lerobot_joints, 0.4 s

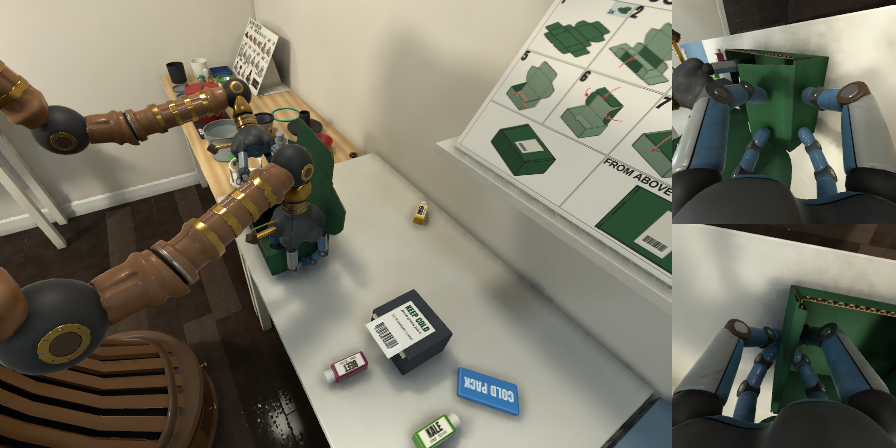R joints 20 23 -46 82 16 -97 -29, 657 -107 20, 0 0 -100, 58 82 0, 8, tips 0 -15 173, 13 4 172, 1 13 171, -13 -6 170. L joints 20 17 -17 81 52 -98 -42, 657 112 90, -1 -73 -68, -71 49 -51, 74, tips 0 47 179, 46 0 179, 0 -46 178, -47 0 179. Torso joints 513. Base. Camera 478 -599 651, 36 62 -70, 88 -47 3
{"right_j1.pos": 19.9, "right_j2.pos": 22.5, "right_j3.pos": -46.1, "right_j4.pos": 81.9, "right_j5.pos": 16.0, "right_j6.pos": -97.5, "right_j7.pos": -28.7, "right_grip.pos": 4, "right_thumb_x.pos": 0.0, "right_thumb_y.pos": -14.9, "right_thumb_z.pos": 173.4, "right_index_x.pos": 12.8, "right_index_y.pos": 4.4, "right_index_z.pos": 171.6, "right_middle_x.pos": 0.8, "right_middle_y.pos": 12.6, "right_middle_z.pos": 171.4, "right_ring_x.pos": -13.2, "right_ring_y.pos": -6.0, "right_ring_z.pos": 170.2, "left_j1.pos": 20.1, "left_j2.pos": 17.1, "left_j3.pos": -16.7, "left_j4.pos": 80.5, "left_j5.pos": 52.4, "left_j6.pos": -97.7, "left_j7.pos": -42.4, "left_grip.pos": 38, "left_thumb_x.pos": 0.0, "left_thumb_y.pos": 47.2, "left_thumb_z.pos": 179.4, "left_index_x.pos": 46.5, "left_index_y.pos": 0.4, "left_index_z.pos": 178.6, "left_middle_x.pos": -0.2, "left_middle_y.pos": -46.4, "left_middle_z.pos": 178.2, "left_ring_x.pos": -47.3, "left_ring_y.pos": -0.3, "left_ring_z.pos": 179.3, "t1.pos": 512.8, "forward.pos": 0.0, "left.pos": 0.0, "turn_left.pos": 0.0}

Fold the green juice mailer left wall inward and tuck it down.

{"right_j1.pos": 19.7, "right_j2.pos": 22.5, "right_j3.pos": -46.2, "right_j4.pos": 80.9, "right_j5.pos": 16.1, "right_j6.pos": -96.6, "right_j7.pos": -28.7, "right_grip.pos": 0, "right_thumb_x.pos": 0.0, "right_thumb_y.pos": -6.1, "right_thumb_z.pos": 168.3, "right_index_x.pos": -1.5, "right_index_y.pos": 0.0, "right_index_z.pos": 163.5, "right_middle_x.pos": 0.4, "right_middle_y.pos": -1.7, "right_middle_z.pos": 162.9, "right_ring_x.pos": -2.1, "right_ring_y.pos": 0.1, "right_ring_z.pos": 164.1, "left_j1.pos": 19.1, "left_j2.pos": 16.9, "left_j3.pos": -18.5, "left_j4.pos": 83.2, "left_j5.pos": 46.9, "left_j6.pos": -97.5, "left_j7.pos": -39.6, "left_grip.pos": 39, "left_thumb_x.pos": 0.0, "left_thumb_y.pos": 47.2, "left_thumb_z.pos": 179.5, "left_index_x.pos": 48.0, "left_index_y.pos": -0.3, "left_index_z.pos": 179.0, "left_middle_x.pos": 0.8, "left_middle_y.pos": -48.4, "left_middle_z.pos": 179.2, "left_ring_x.pos": -47.0, "left_ring_y.pos": -0.4, "left_ring_z.pos": 179.2, "t1.pos": 511.9, "forward.pos": 0.0, "left.pos": 0.0, "turn_left.pos": 0.0}
